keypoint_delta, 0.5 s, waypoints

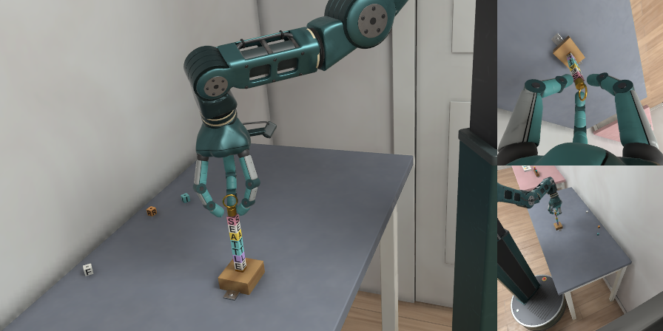R -91 483 854, -1 97 -26, -4 -26 -96, 27, tips 0 -22 153, 19 11 153, -19 11 153. Camera 644, -5 43 90, 99 12 0

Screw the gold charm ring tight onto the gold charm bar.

R470500483514502511605499553t500499500i500500500m500500500
